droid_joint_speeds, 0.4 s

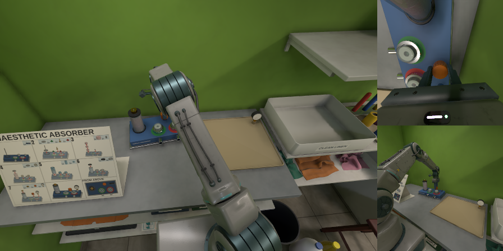R joints -24 55 -17 66 17 60 87, 689 171 86, 0 1 -100, 99 15 0, 37. Torso joints 592. Base. Camera 2 139 722, 67 -10 -73, -15 -99 0

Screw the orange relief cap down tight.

[-0.07, 0.01, -0.13, 0.02, 0.13, -0.01, 0.57, 0.76, 0.000, 0.000, 0.000, 0.000]
